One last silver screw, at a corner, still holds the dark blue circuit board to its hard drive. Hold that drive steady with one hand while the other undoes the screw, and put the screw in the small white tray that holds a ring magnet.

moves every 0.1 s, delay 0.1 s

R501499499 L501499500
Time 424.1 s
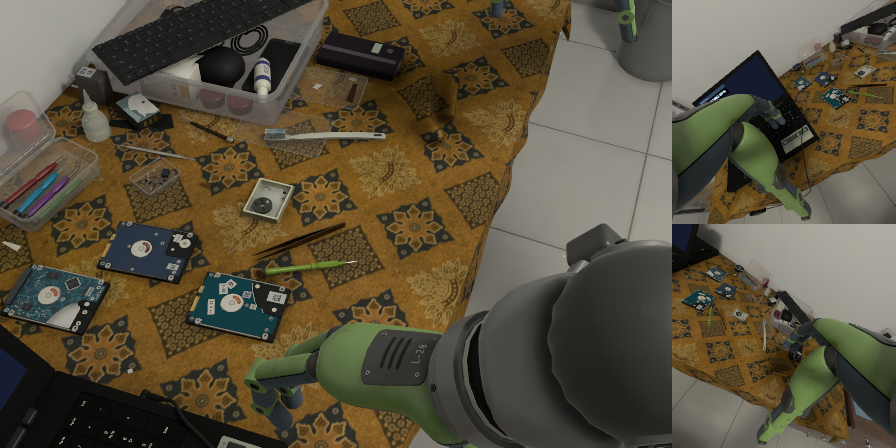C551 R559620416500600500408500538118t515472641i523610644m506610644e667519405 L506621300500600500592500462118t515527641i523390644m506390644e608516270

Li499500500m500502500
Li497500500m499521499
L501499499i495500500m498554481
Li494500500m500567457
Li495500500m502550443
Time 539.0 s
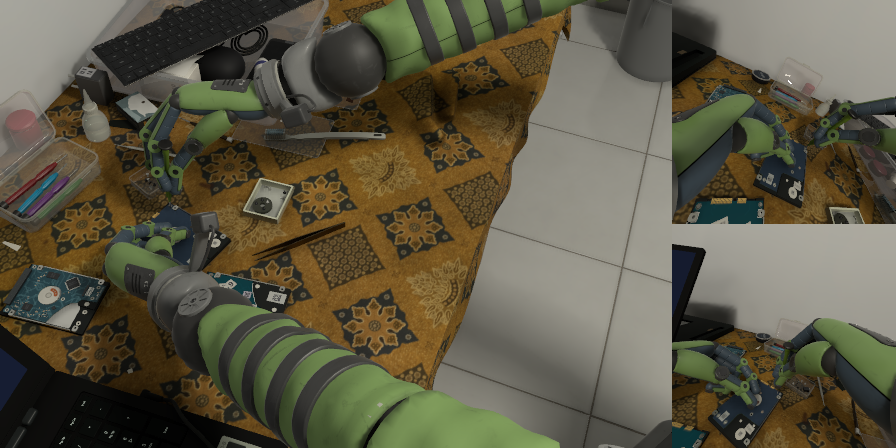C551 R452663397451582470414460531000t514537645i523547644m507552644e593603420 L451673385509557582600496491000t515468646i521449644m500467581e536603277

R501497497498522501500 L501501499i499500500
R501498495497531501500
R500497494496537502500
R500496494497538502500 L501502500
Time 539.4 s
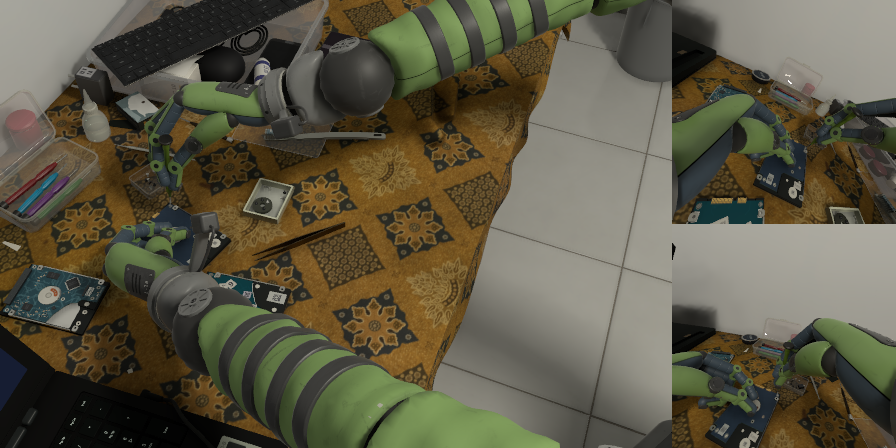C551 R452662397446582480423461550000t514537645i523547644m507553644e593608422 L451673385509557582600496491000t515468646i522449644m499467581e536603277

R500498494497535501500
R500498495498529500500
R500499496498522500500t503518498 Lt497503500
R500499498499515500500 Li501500501
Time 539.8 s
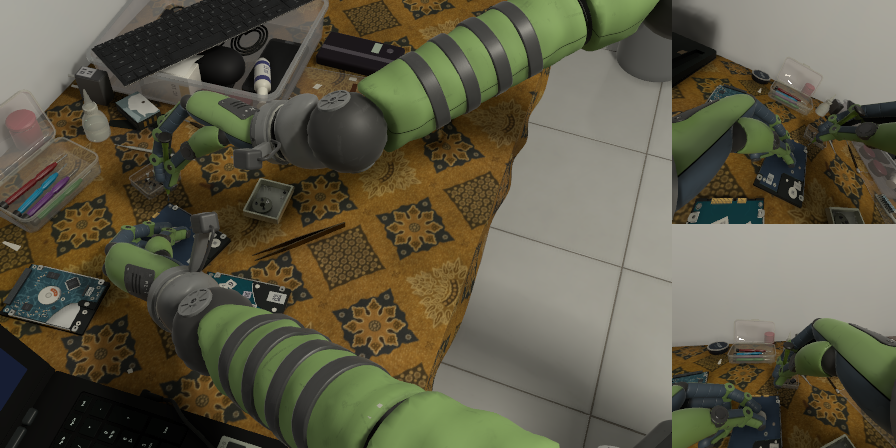C551 R451661397440580499449463577000t514537645i523547644m507552644e587610412 L451673385509557582600496491000t515468646i521449644m499467581e536603277

hold
Li500501500
hold
hold
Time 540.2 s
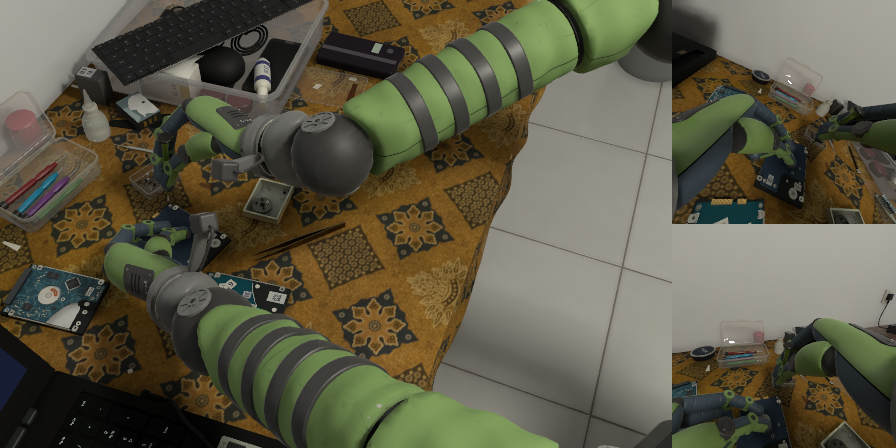C551 R451661397441580506459463584000t515537646i523547644m507552644e584611406 L451673385509557582600496492000t515469646i522449645m499467581e536603277

Lt497501500
hold
R501500499
R502502499
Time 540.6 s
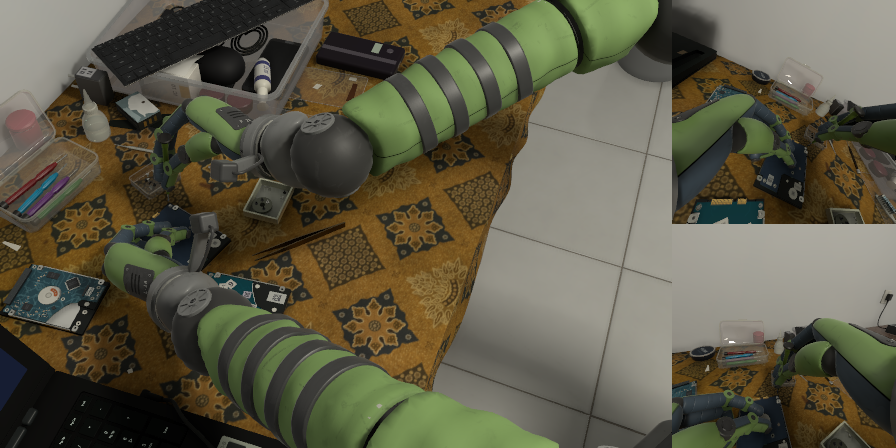C551 R451661397441580506459463584000t515537646i523547644m507552644e584611406 L451673385509557582600496492000t515469646i522449644m499467581e536603277

R502503499
R502504500 Lt497501499
R501503500
R501503500 Lt497500499
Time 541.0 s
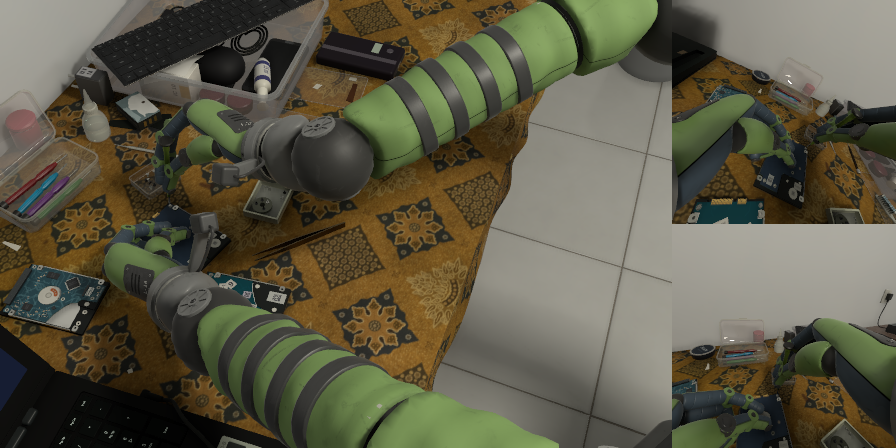C551 R451662397441580506459463584000t515537646i523547644m507552644e584611406 L451673385509557582600496492000t515469646i522449644m499467581e536603277

hold
hold
hold
R501499500 Lt496502500
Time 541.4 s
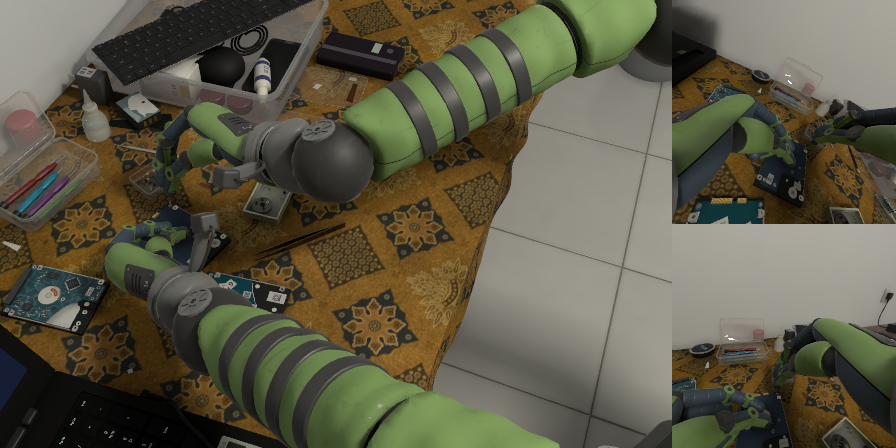C551 R451663397441580506459463584000t515537646i523547644m507552644e584612406 L451673385509557582600496491000t515468646i522449644m499467581e536603277

R501498500
hold
hold
R501499501
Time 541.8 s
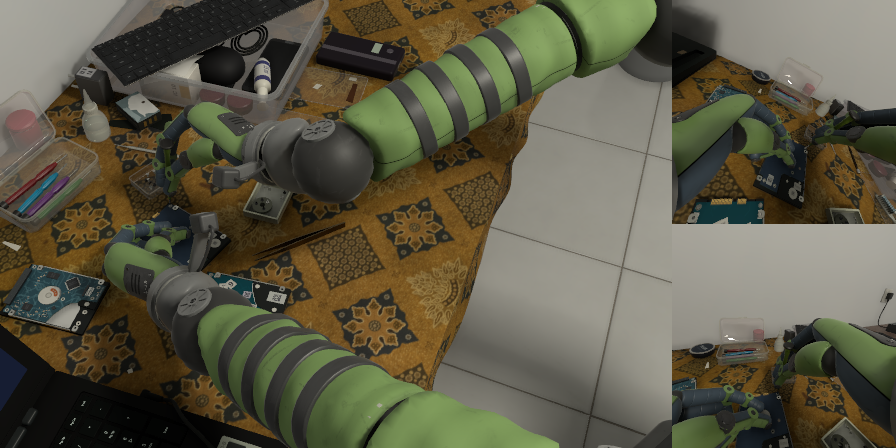C551 R451663397441580506459463584000t515537646i523547644m507552644e584612406 L451673385509557582600496492000t515469646i522449644m499467581e536603277

R501500501 L502501500
L502502500
Lt496500499
hold
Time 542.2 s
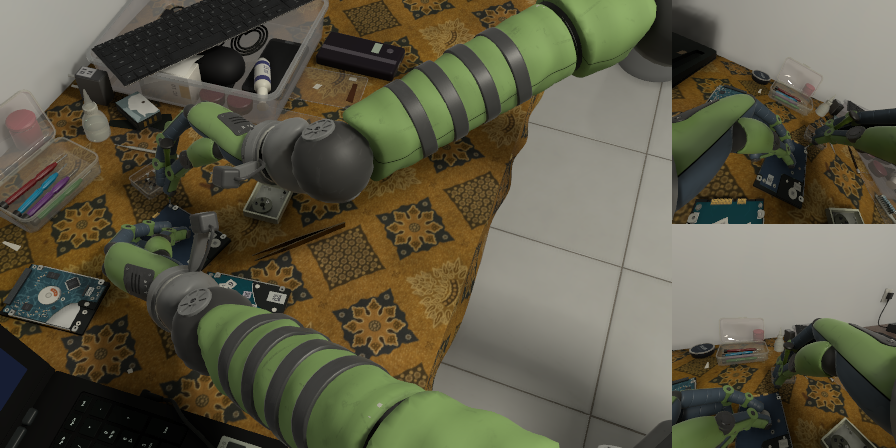C551 R451663397441580506459463584000t515537646i523547644m507552644e584612406 L451673385509557582600496492000t515469646i522449644m499467581e536603277

Lt497500499m501500500
Li499500500
hold
R501500500
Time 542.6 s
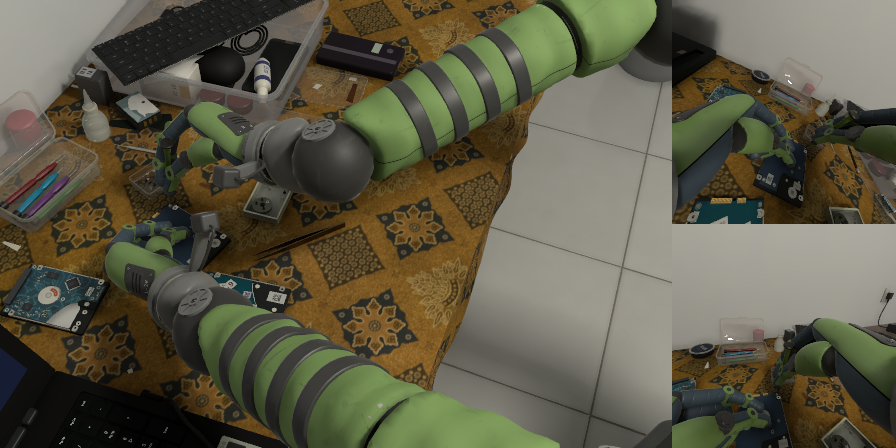C551 R451663397441580506459463584000t515537646i523547644m507552644e584612406 L451673385509557582600496491000t515467646i521449644m500467581e536603277

R500502500 Lt497502500
R500502500500498500500
R501502501501495500500
R502502502501489500500
R503502503502483500500e511500527
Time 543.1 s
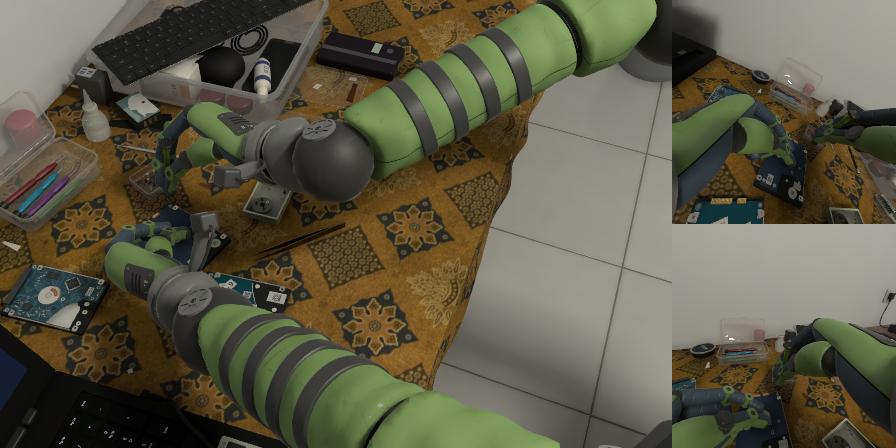C551 R451663397440580506458463583000t515537646i523547644m507552644e584611406 L451673385509557582600496491000t515468646i521449644m500467581e536603277

R503502504502478499500
R502502504502475499500
R502502504502474499500
R502502504502474500500 Li499501500
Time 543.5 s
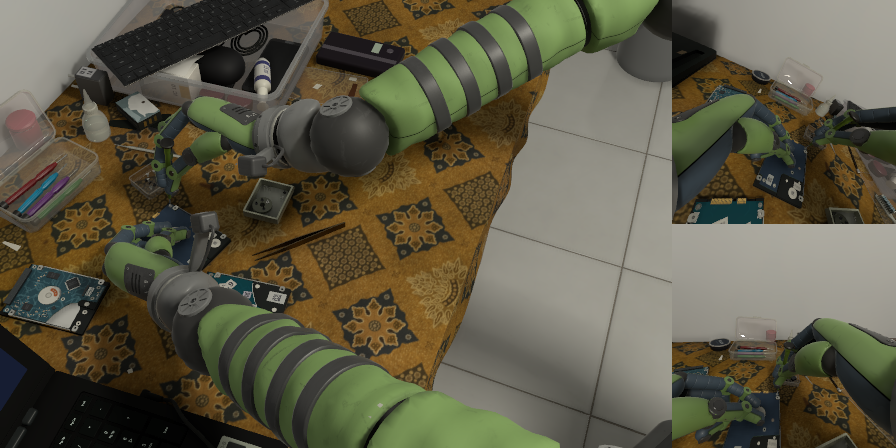C551 R451664397441580495441461571000t515537646i523547644m507552644e589610416 L451673385509557582600496492000t515468646i521449644m500467581e536603277

R502502504502474500500
R502503504502474499500
R501502503502479499500 Lt498501499
R501502502501486500500
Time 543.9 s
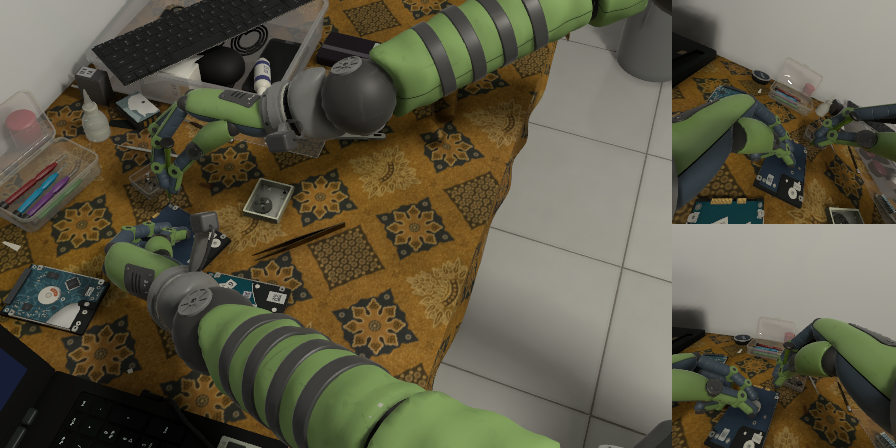C551 R452664398445581480423460550000t515537646i523547644m507553644e593609423 L451673385509557582600496492000t515468646i521449644m500468581e536603277

hold
L501501499
hold
L501502500
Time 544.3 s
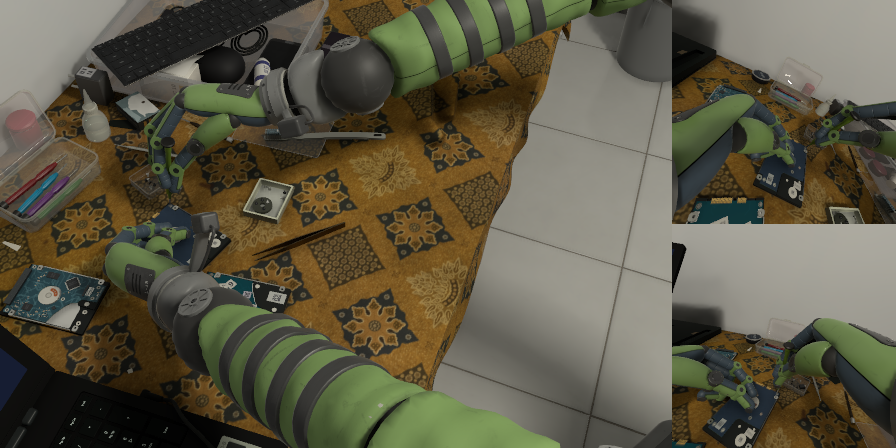C551 R452664398447581475418459540000t515537646i523547644m507553644e594609424 L451673385509557582600496491000t515467646i521449644m500468581e536603277

R501502499500499499500
R501503500501494499500i499494497 Lt497503500
R501505499501488499500
R502510496501486498500e491478475
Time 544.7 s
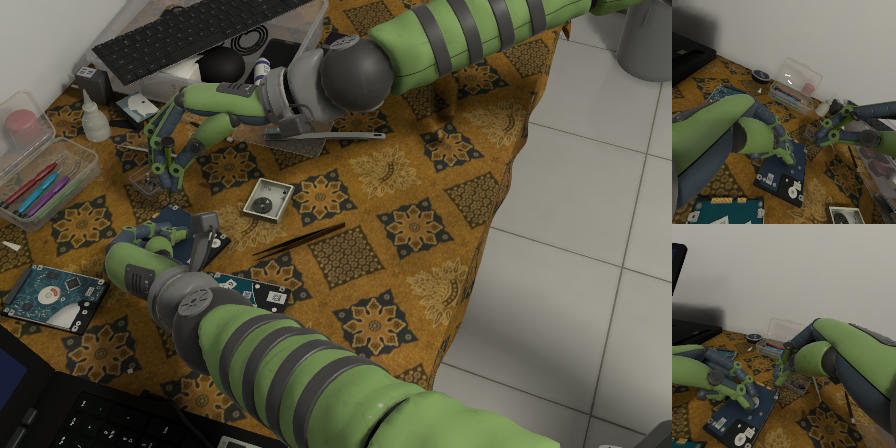C551 R452664398448581474417459539000t515537646i523547644m507553644e594608424 L451673385509557582600496491000t515468646i521449644m500468581e536603277

R502510497501488498500e489470462
R501503501501492500500e487468457 Li500501499
R500501505501494501500t501517497i496489494m499488496
R501500505500494500500
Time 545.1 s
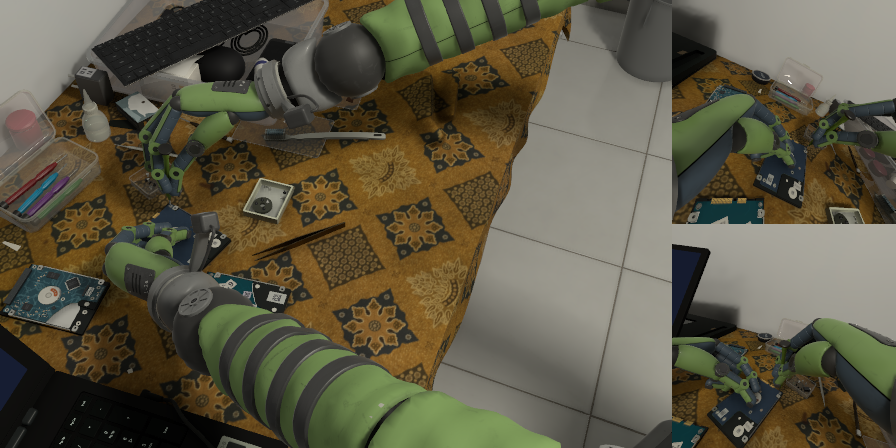C551 R452664397452582468413459526000t516539646i524547644m507554644e591599415 L451673385509557582600496492000t515469646i521449644m500468581e536603278

R502500502500493500500
R502500502501489499500 Lt497501499
R501501502502485499500
R501501502503482499500i498491496 Lt497501499
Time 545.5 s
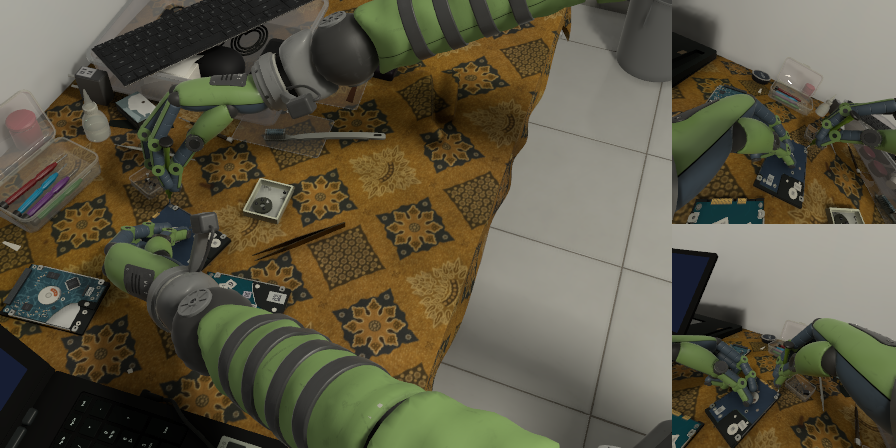C551 R452664398454581465411458519000t515538645i523546643m506553644e589596407 L451673385509557582600496492000t515469646i521450644m500467581e536603277

R501501502502482499500
R502501501502487499500
R502501500501492499500
hold
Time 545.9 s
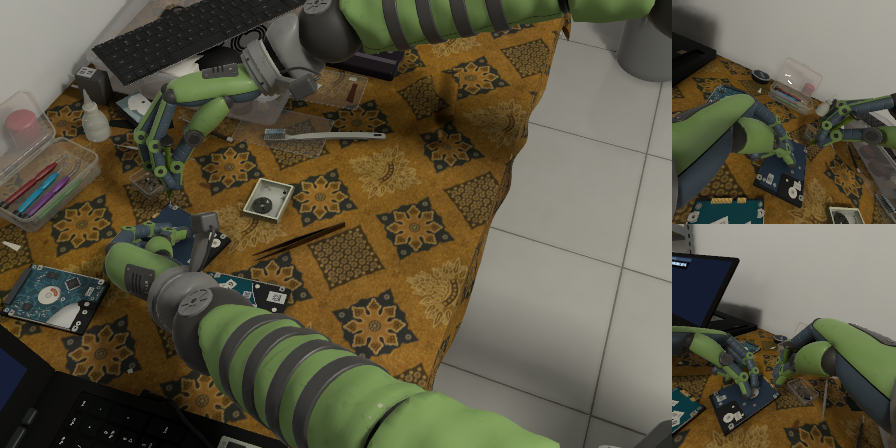C551 R452664399462583459409459501000t515538645i523546643m507553644e585604404 L451673385509557582600496491000t515468646i521450644m500467581e536603277

hold
hold
hold
R502497499
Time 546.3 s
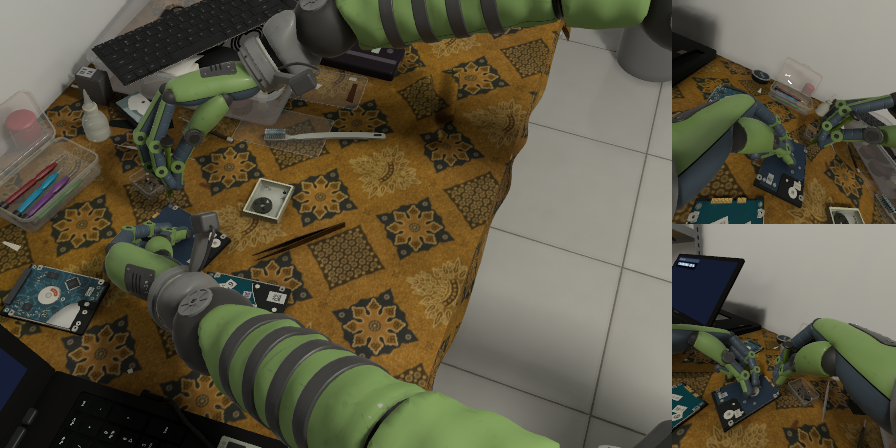C551 R452664399463583458409459498000t515538645i523546643m507553645e585605403 L451673385509557582600496491000t515468646i521450644m500467581e536603277

R503494499
R503492499
R502491500t502518498m499488495
hold
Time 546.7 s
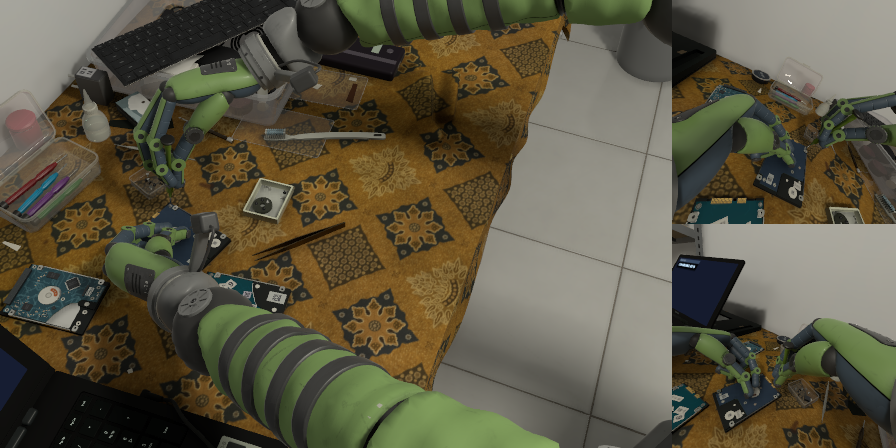C551 R452662399464583458409459498000t515538645i523546643m507553645e585604403 L451673385509557582600496491000t515468646i521450644m500467581e536603277

hold
hold
hold
R501500499500503500500
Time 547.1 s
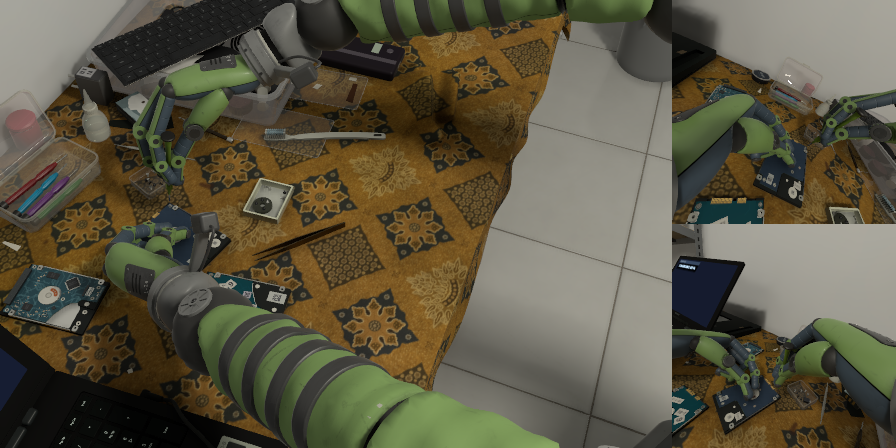C551 R452661399464583458409459498000t515539646i523546643m506553645e585604403 L451673385509557582600496491000t515468646i521450644m500467581e536603277

R500500499499507500500 Lt496502499
R501500498498514501500
R502499498498519501500
R503499498498519500500
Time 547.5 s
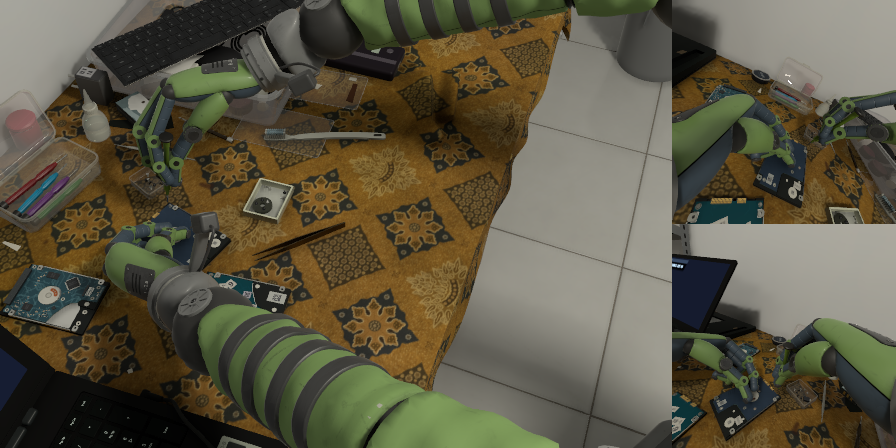C551 R452662399459582460409459508000t515539646i523546643m506553645e586600403 L451673385509557582600496491000t515468646i521450644m500467581e536603277

R503500498499515500500i498492496m500487494 Lt496503500
R502499498500512501500
R502499498500510500500
R504503495499508498500e501496499
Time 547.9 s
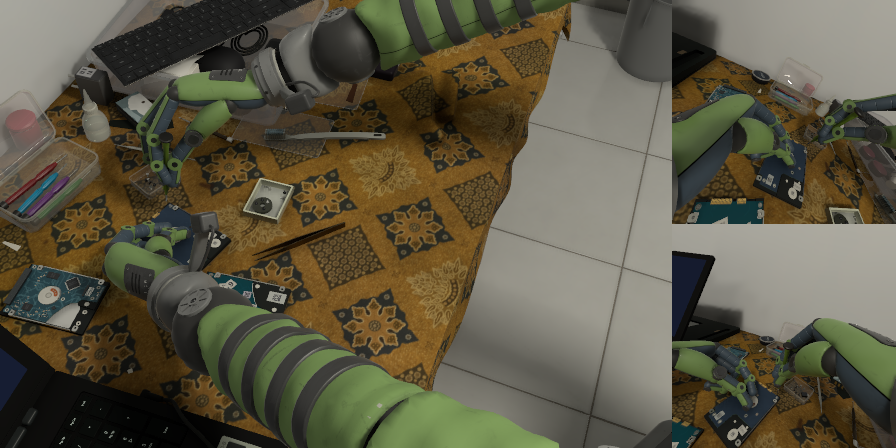C551 R451662399452581467412458524000t515538646i523546643m506553645e589594407 L451673385509557582600496491000t515469646i521450644m500467581e536603277

R505504494499508498500e495485472
R503501495499508500500e492481456
R502497499499510501500 L502502499t497501499
R501496501499512501500
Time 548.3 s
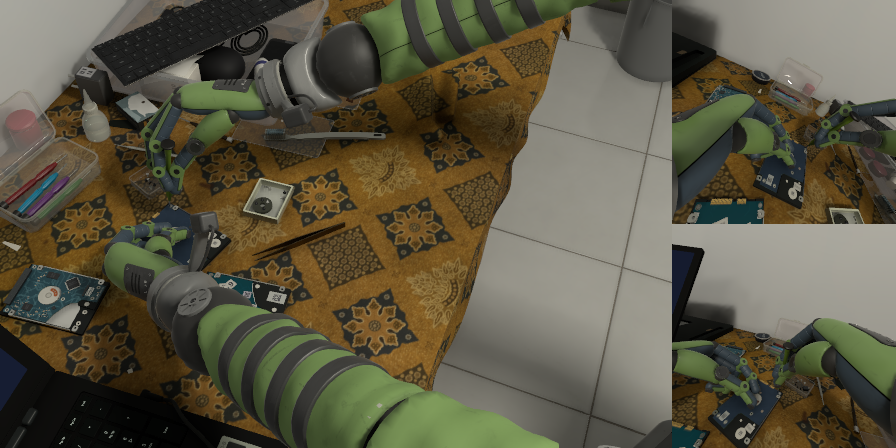C551 R452663397451582470414460532000t515538646i523546643m506553645e589591402 L451673385509557582600496492000t515469646i521450644m500467581e536603277

R501497500499516501500
R501498498499519500500t501518497i497493497
R501497497499521501500
R500496497498524501500
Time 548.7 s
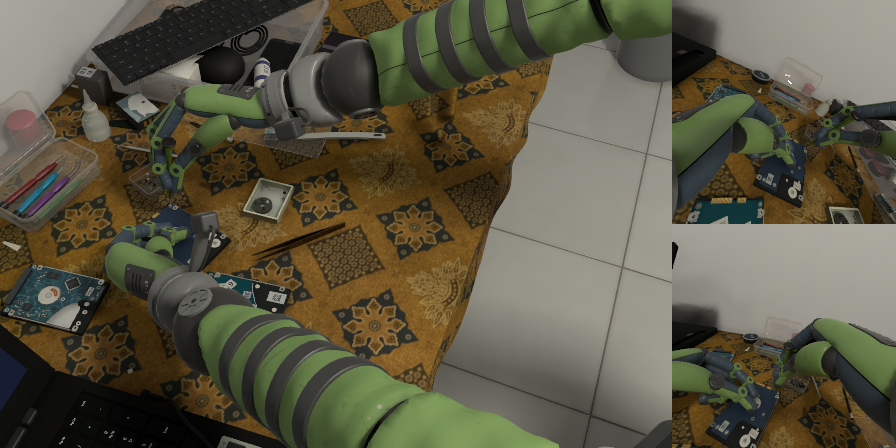C551 R452663397447581476420461545000t515538646i523546643m506553645e586586383 L451673385509557582600496491000t515468646i521450644m500467581e536603277

R500497496498529501500
R499497495497532501500
R499496493498531501500
R499496492498527501500
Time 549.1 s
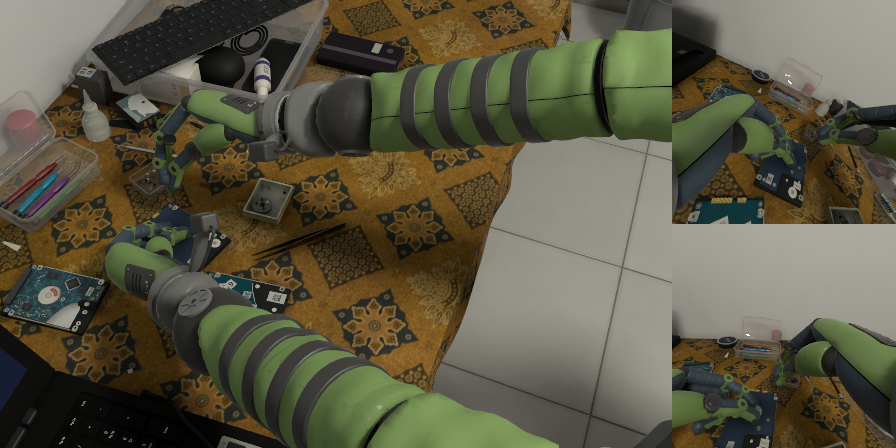C551 R452663398441581493440462570000t514538646i523547643m506553645e584592357 L451673385509557582600496491000t515468646i521450644m500467581e536603277

R499498493499521501500
R500501495499515501500m499486493 L501501500
R500504498 L501502500t497503500
R501504500
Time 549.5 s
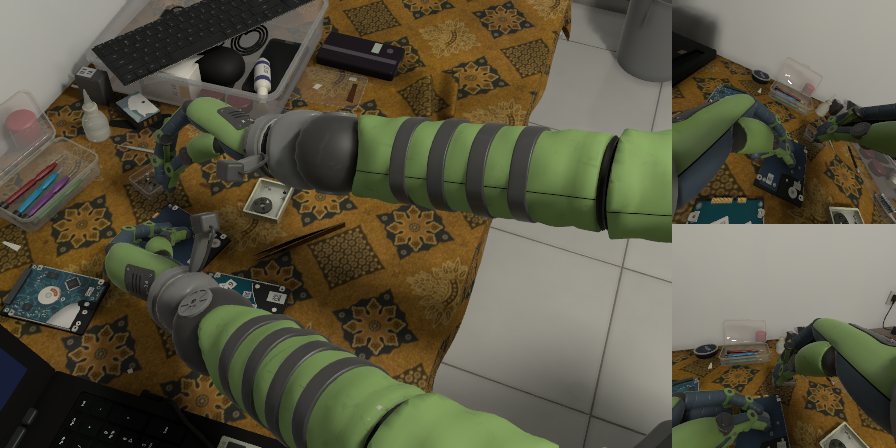C551 R451662397440580505458463583000t514538646i523547643m505553645e584605341 L451673385509557582600496491000t515468646i521450644m500467581e536603277

R501504501
R501503501
hold
hold
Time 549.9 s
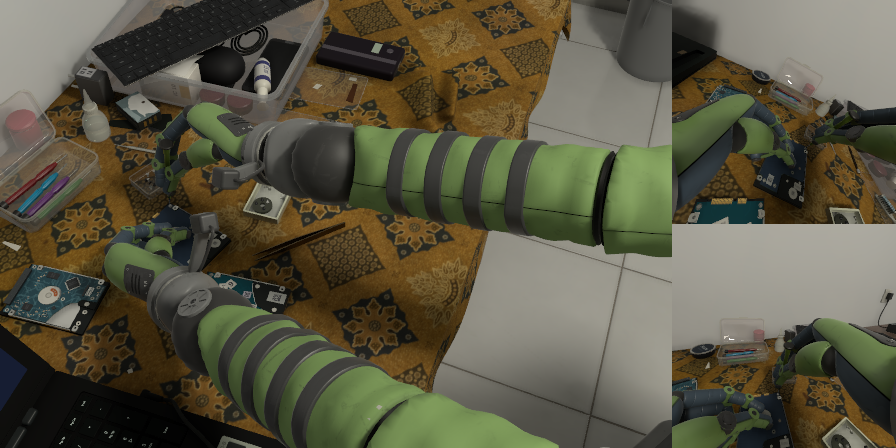C551 R451663397440580506459463584000t514538646i522547643m505553645e584608340 L451673385509557582600496492000t515469646i521450644m500467581e536603277

hold
Lt497501499
hold
R501500500
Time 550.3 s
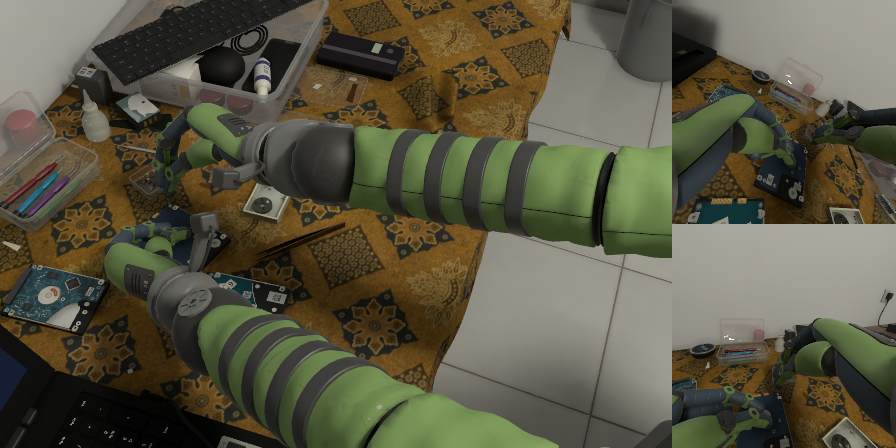C551 R451663397440580506459463584000t514538646i522547643m505553645e584608340 L451673385509557582600496492000t515468646i521450644m500467581e536603277

R501499500 Li499500500m501500501
R502498500
hold
R502499499 L501501500
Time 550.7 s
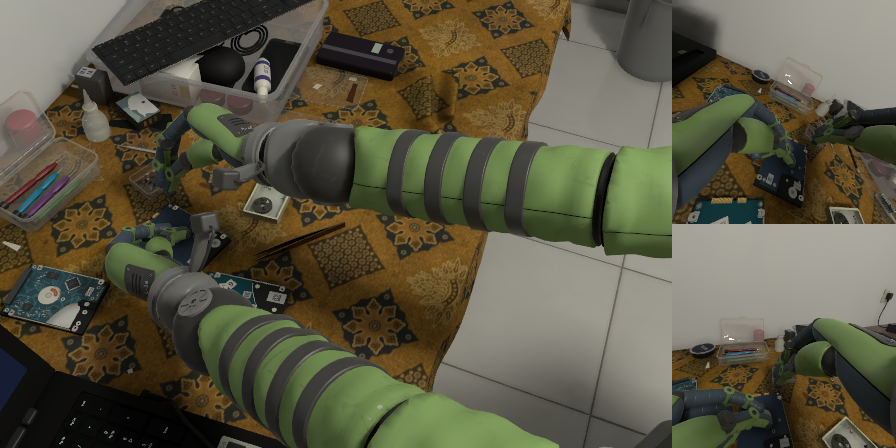C551 R451663396440580507459463584000t514538646i522547643m505553645e584608340 L451673385509557582600496491000t515468646i520449644m501468581e536603277

hold
R501500500
hold
hold
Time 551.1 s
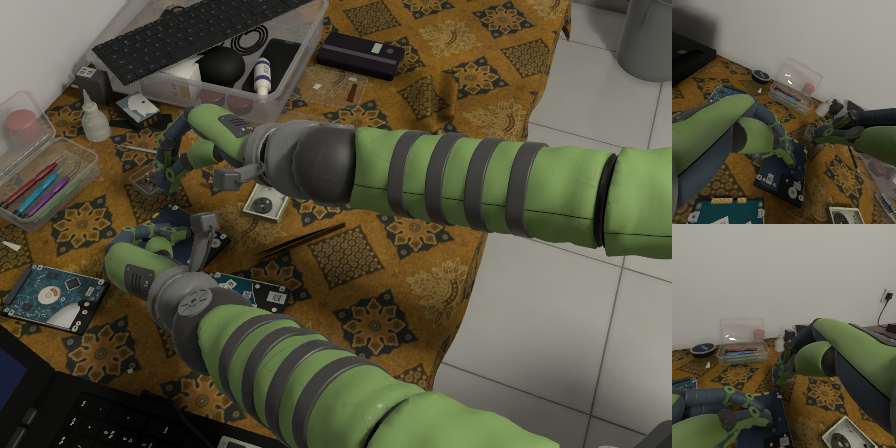C551 R451663396440580507459463584000t514538646i522547643m505553645e584608340 L451673385509557582600496491000t515468646i520449644m501468581e536603277

hold
Rm500485492 Lt497502500
R501501500
R501502500
R501503500500498500500
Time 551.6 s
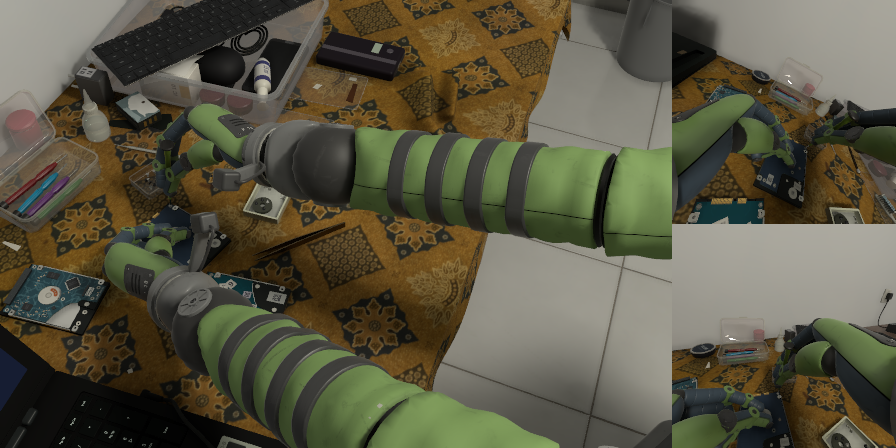C551 R451663396440580507459463584000t514538646i522547643m505553645e584608340 L451673385509557582600496491000t515469646i520449644m501468581e536603277

R502503501500495499500
R502503502501490499500 L501502500
R503503503501485499500
R503504504501480499500
